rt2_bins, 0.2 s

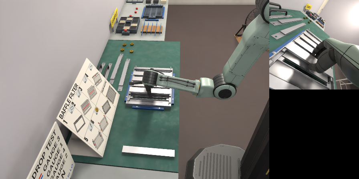R 560 -83 33, 1 -12 -99, 13 -98 12, 31, tips 19 30 149, 30 80 150, 8 80 150, -13 51 68. Base. Camera 312 910 976, 24 -70 -67, -96 -27 -6

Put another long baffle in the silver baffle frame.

0 128 128 127 128 128 128 220 128 124 129 128 130 129 128 130 129 128 128 128 128 128 128
